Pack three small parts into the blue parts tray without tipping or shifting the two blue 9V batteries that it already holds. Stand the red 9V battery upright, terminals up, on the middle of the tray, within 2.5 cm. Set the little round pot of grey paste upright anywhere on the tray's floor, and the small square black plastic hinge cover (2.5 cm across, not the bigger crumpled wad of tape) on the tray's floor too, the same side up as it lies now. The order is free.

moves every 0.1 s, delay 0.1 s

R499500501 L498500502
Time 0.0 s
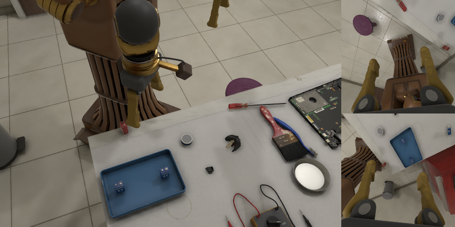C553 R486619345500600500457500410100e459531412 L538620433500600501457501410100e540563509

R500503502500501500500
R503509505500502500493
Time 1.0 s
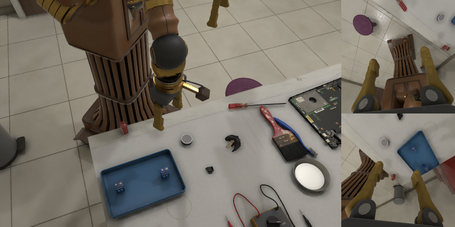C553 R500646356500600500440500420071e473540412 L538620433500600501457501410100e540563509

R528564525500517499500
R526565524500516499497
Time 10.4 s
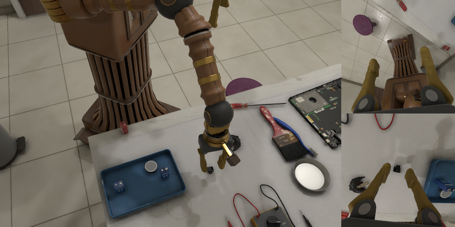C553 R533688339504598479402500482037e499587405 L538620433500600501457501410100e540563509

R498516501
R498520501
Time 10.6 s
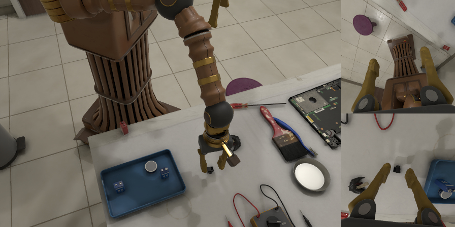C553 R533689339504598479402500482037e499588405 L538620433500600501457501410100e540563509

R498519501
R498515501
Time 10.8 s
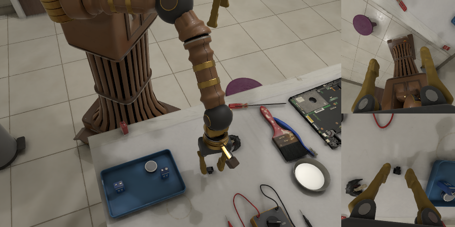C553 R533692339504598480402500482037e499590404 L538620433500600501457501410100e540563509

R498508501
R498503501
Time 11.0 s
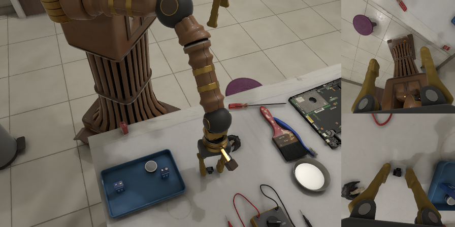C553 R533695339504598480402500482037e499592403 L538620433500600501457501410100e540563509

hold
hold
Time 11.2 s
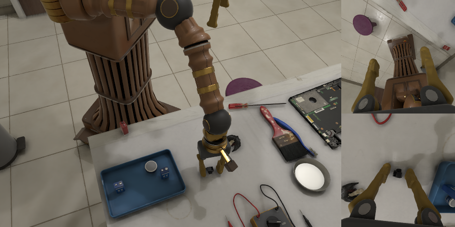C553 R533696339504598480402500482037e499593403 L538620433500600501457501410100e540563509

R498499501
R498500501500500500475
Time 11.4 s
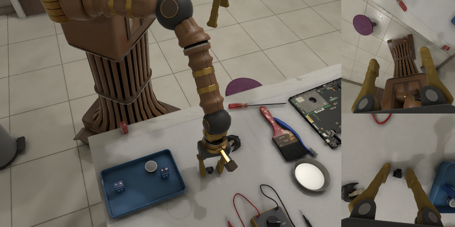C553 R533696339504598479402500482037e499593403 L538620433500600501457501410100e540563509

hold
hold
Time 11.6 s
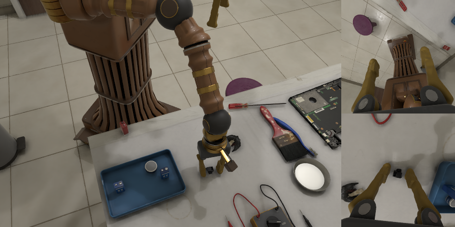C553 R533696339504598479402500482034e499593403 L538620433500600501457501410100e540563509

hold
R498498500
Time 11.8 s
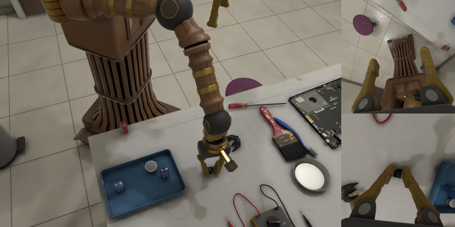C553 R533696339504598480402500482018e499593403 L538620433500600501457501410100e540563509

R498493500500500499493
R498487500500500499504
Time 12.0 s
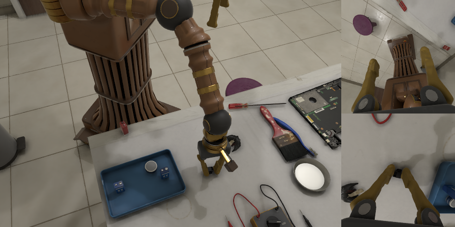C553 R533696339503598480402500482017e499594403 L538620433500600501457501410100e540563509

R498475501e501501500
R498467501e501497504
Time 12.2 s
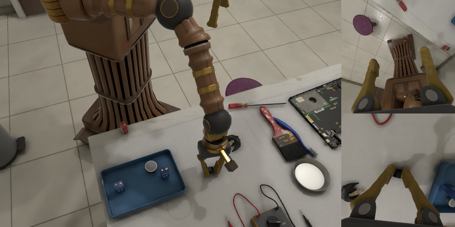C553 R533695339504598479402500482017e499592403 L538620433500600501457501410100e540563509

R498467501e500495502
R498473501
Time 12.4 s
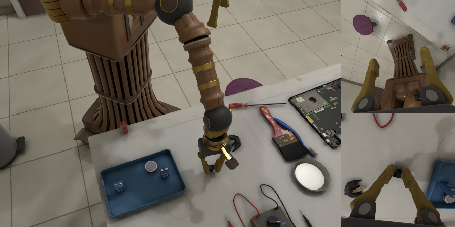C553 R533691339504598479402500482017e499589405 L538620433500600501457501410100e540563509

R498483501
R498491501
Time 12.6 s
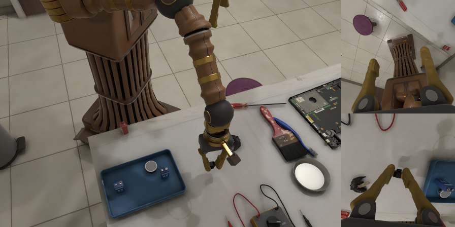C553 R533686339504598479402500482017e498586406 L538620433500600501457501410100e540563509

hold
hold
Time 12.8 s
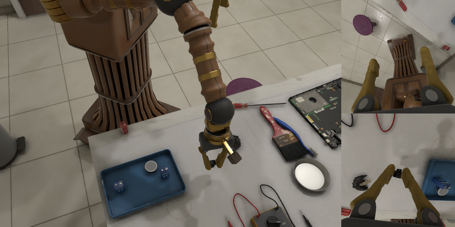C553 R533684339504598479402500482017e498585406 L538620433500600501457501410100e540563509

hold
R492498498
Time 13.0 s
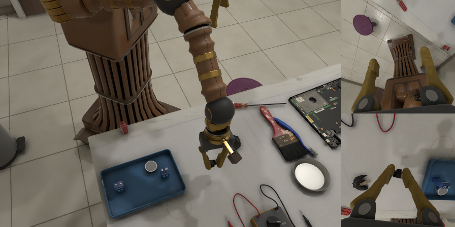C553 R533684339504598479402500482017e498585406 L538620433500600501457501410100e540563509

R484498495
R469498489500499500500
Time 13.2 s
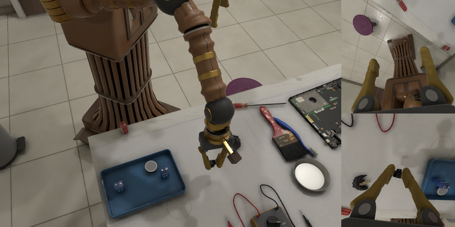C553 R532684339504598479402500482017e498584406 L538620433500600501457501410100e540563509

R455499484500498500500
R443498479500497500500e488492471
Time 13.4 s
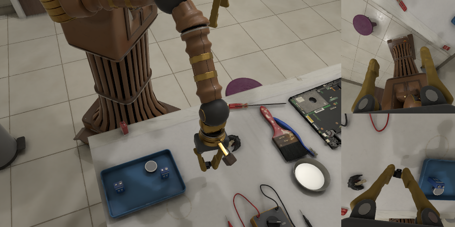C553 R528684337504598479402500481017e497583405 L538620433500600501457501410100e540563509

R436499476500496500500e484491465
R435502476501496500500
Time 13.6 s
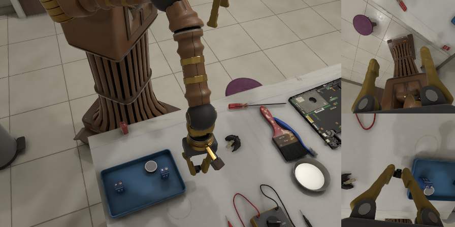C553 R519684334504598479402500479017e495579401 L538620433500600501457501410100e540563509

R439507477500496500500
R452517483
